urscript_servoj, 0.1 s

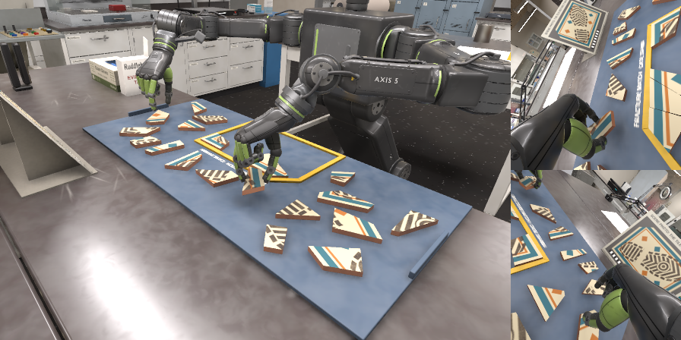R joints 88 53 -80 95 80 -62 15, 562 -214 84, 0 1 -100, 87 49 1, 31, tips 15 15 125, 14 79 125, 6 44 74, -10 40 66, -21 38 59. L joints 89 52 -87 95 75 -55 2, 584 226 62, 16 16 -97, -76 65 -2, 17, tips 15 -24 124, 15 -68 126, 6 -44 63, -10 -41 57, -21 -40 52. Torso joints 404. Base. Camera 951 663 399, -56 -66 -49, -77 63 2
servoj([1.5320, 0.9224, -1.3955, 1.6667, 1.4049, -1.0813, 0.2597]) # right
rq_move(172) # right
set_thumb([0.015, 0.015, 0.125]) # right
set_index([0.014, 0.079, 0.125]) # right
set_middle([0.006, 0.044, 0.074]) # right
set_ring([-0.010, 0.040, 0.066]) # right
set_little([-0.021, 0.038, 0.059]) # right
servoj([1.5591, 0.9074, -1.5122, 1.6518, 1.3177, -0.9637, 0.0301]) # left
rq_move(210) # left
set_thumb([0.015, -0.024, 0.124]) # left
set_index([0.015, -0.068, 0.126]) # left
set_middle([0.006, -0.044, 0.063]) # left
set_ring([-0.010, -0.041, 0.057]) # left
set_little([-0.021, -0.040, 0.052]) # left
set_torso([0.404])
set_base([0.000, 0.000, 0.0000])

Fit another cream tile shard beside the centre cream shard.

servoj([1.5325, 0.9219, -1.3953, 1.6658, 1.4055, -1.0819, 0.2590]) # right
set_little([-0.021, 0.039, 0.058]) # right
servoj([1.5588, 0.8912, -1.4857, 1.6116, 1.5430, -0.9583, -0.3430]) # left
rq_move(249) # left
set_thumb([0.016, -0.036, 0.121]) # left
set_index([0.017, -0.058, 0.122]) # left
set_middle([0.006, -0.045, 0.063]) # left
set_base([0.000, 0.000, 0.0001])
